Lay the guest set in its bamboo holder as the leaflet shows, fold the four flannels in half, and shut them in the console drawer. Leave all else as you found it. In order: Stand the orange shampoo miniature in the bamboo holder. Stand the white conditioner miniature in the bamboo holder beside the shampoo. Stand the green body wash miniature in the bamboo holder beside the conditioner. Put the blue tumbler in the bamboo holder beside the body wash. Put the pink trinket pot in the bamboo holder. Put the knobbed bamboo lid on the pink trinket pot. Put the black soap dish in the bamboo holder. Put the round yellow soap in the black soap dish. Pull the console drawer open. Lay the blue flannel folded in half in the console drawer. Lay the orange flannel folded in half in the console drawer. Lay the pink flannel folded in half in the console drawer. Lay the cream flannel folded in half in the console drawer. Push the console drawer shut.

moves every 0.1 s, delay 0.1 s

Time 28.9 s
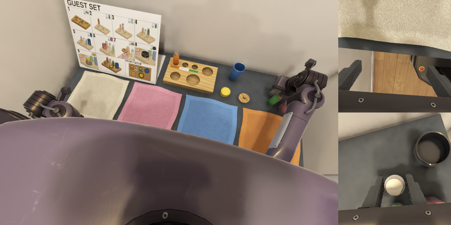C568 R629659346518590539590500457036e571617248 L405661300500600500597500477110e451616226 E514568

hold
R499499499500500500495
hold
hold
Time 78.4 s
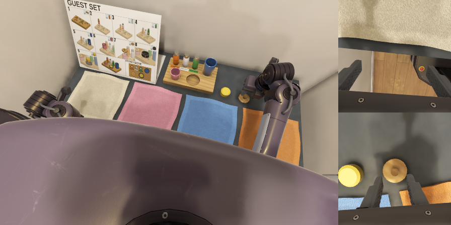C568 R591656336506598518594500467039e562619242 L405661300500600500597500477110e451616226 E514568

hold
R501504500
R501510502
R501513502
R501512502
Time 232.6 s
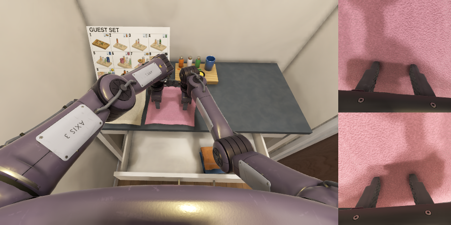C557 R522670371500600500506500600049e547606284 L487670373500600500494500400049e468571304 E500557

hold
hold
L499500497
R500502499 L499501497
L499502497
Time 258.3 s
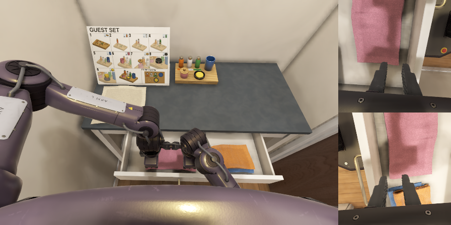C557 R521669297500600500501500600024e569621221 L486669297500600500498499400024e423563306 E500557

R498492522 L499492524
R497490529500501500508 L499489530500501500508
R497489532500502500500 L499488535500503500500e499487502
R497487534500503500511 L498487538500503500503e503484503
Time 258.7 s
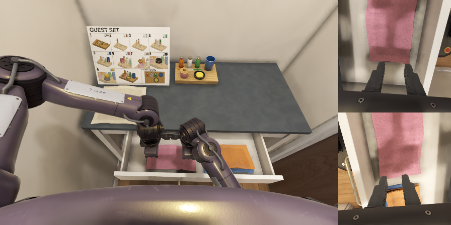C557 R521666307500600500503500600024e564623228 L486665307500600499498499400032e422560306 E500557

R498487535500504500500 L499486538501503500500
R497487535501504500503 L498486538501504500503
R496487535501504500500 L497487538500504500500
R495486535500504500504 L497487538500504500504
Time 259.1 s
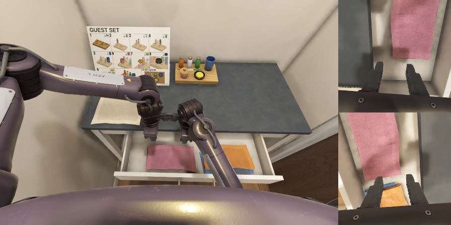C557 R519660322500600500508500600038e556624242 L485660325500600500492500400038e423554307 E500557

R495486535500504500500 L496486538501504500500
R495486535501504500503 L495486538501504500503
R494486534501503500500 L495486538500503500500
R494486533501503500503 L496487537500503500503e518492505
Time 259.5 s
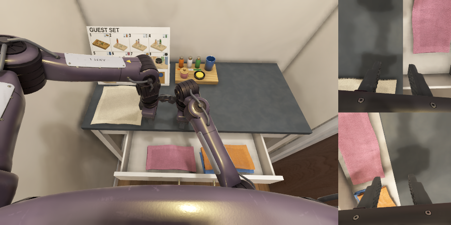C557 R516655338500600499514501599045e550621257 L483654342500600500486500401045e427550308 E500557

R494486534501504500500 L496487537501504500500
R494486534500504500504 L495486538501504500504
R493486534500504500500 L494486538500503500500
R493486534501504500500 L495487537500503500500
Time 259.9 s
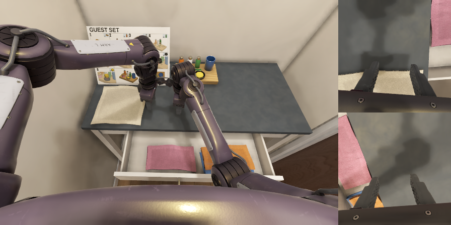C558 R513649354500600499519501598052e545614271 L480648359500600500481500402052e434547310 E500557

R494486532 L496487535501503500500
R496487528501501500504 L496488531501502500504
R497490522 L496491524
R497493515 L498493517
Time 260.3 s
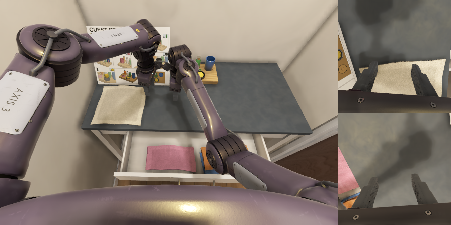C558 R510643368500600500523500597056e542604284 L478643375500600500477500403056e448548310 E500557

R498495507 L499494508
hold
hold
hold
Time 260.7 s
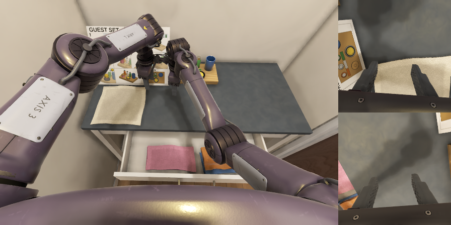C558 R509641373500600500523500597056e540600288 L477641381500600500477500403056e457552309 E500557

hold
R501500499
L499500495
R502500499 L498500493
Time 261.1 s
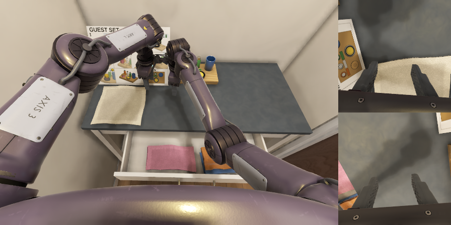C558 R509641373500600500523500597056e540600288 L477641381500600500477500403056e457552310 E500557

hold
hold
hold
hold
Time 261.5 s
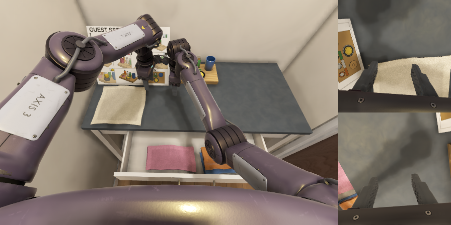C558 R509642373500600500523500597056e541600288 L477641380500600500477500403056e455551310 E500557

R500503498e499500503 L500503496e505506499
R500510498e499507503 L499510496e505513499
R500518499e499513503 L499517496e506522499
R501523499e499516503 L500523496e507527499
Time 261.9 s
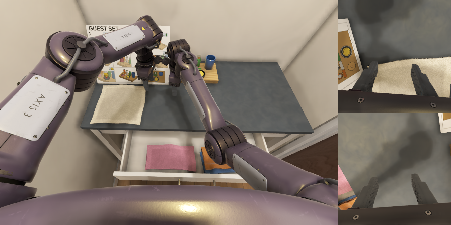C558 R509642373500600500523500597056e540599288 L477642380500600500477500403056e455550310 E500557

R501522499e499516503 L500523496e507525499
R501518499e499516503 L499518497e505522499
R500516499e499516503 L499516497e505522499
R500517498e499516503 L499516496e505522499
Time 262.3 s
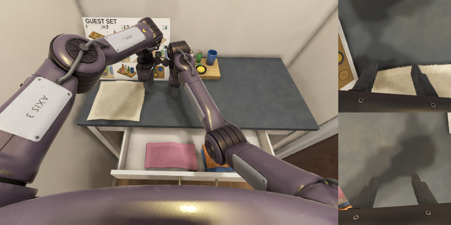C558 R509643373500600500523500597056e541599288 L477643380500600500477500403056e456551310 E500557

R500515498e499515503 L500514496e504520499
R500508499e499512504 L499508496e503514500
Le502508500
L499499496
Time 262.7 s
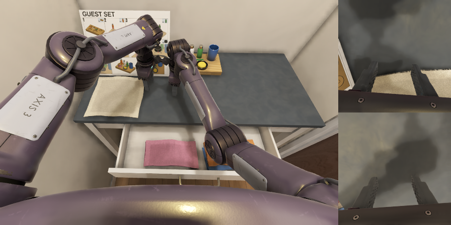C558 R509642373500600500523500597056e540600288 L477641380500600500477500403056e455550310 E500557

hold
hold
hold
B501504506
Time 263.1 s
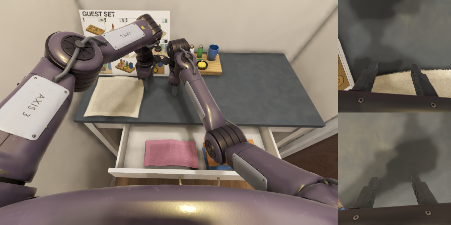C558 R509642373500600500523500597056e540600288 L477641380500600500477500403056e455551310 E500557

B502513521
R498499499500501500500 B503523538
B504531551
R495499498 B505534555
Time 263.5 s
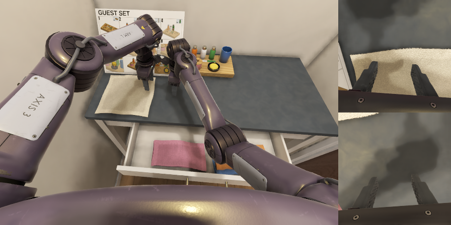C558 R508642373499600500524500597056e541600287 L476641380500600500477500403056e456551311 E500557

B504532550
B503523537
B501511519
hold
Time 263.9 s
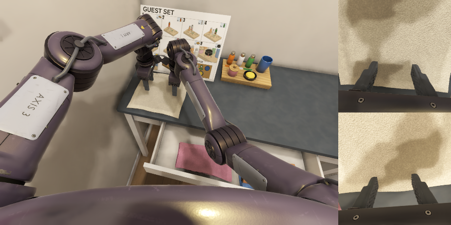C558 R511642372501600500524500597056e544600287 L478642380501600500477500403056e459551310 E500557

hold
hold
hold
hold
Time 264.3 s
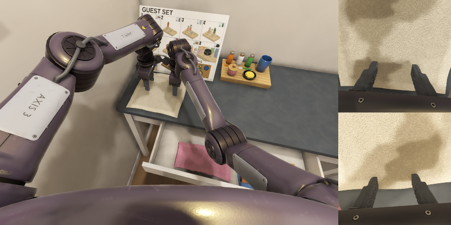C558 R509642373500600500524500597056e539600288 L477641380500600500477500403056e454551310 E500557

R498499499
hold
hold
hold
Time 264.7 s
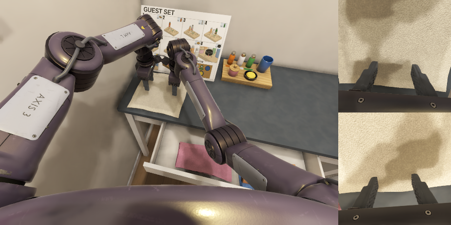C558 R509642373500600500524500597056e541600288 L477641380500600500477500403056e455551310 E500557

L500499497
R500502499e499500503 L499502497e505507499
R500509499e499507503 L499509496e504513499
R500514498e499512503 L499514497e504518499
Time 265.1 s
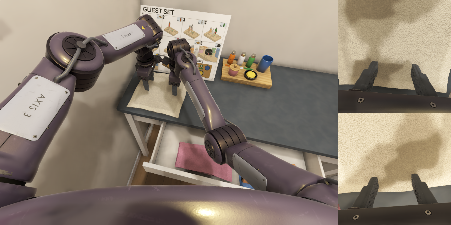C558 R509642373500600500524500597056e540599288 L477641380500600500477500403056e455550310 E500557

R500513498e499511502 L500513497e504518499
R501507499e499505503 L500506497e504512499
Le505506498
hold
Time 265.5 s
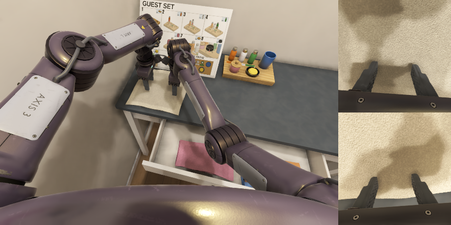C558 R509641373500600500524500597056e540600288 L477641380500600500477500403056e455551310 E500557

hold
hold
R499501499 L498502498
R497502500 L496503499
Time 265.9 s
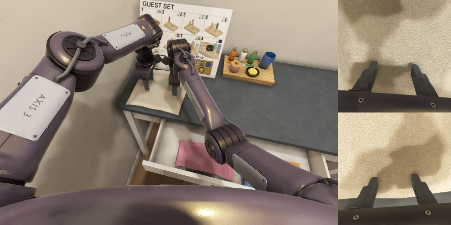C558 R509642373500600500524500597056e540600288 L477641381500600500477500403056e455551310 E500557

R496502500 L495502499
R497502500 L496502500
R498502499 L498503498
R500503499 L500503497
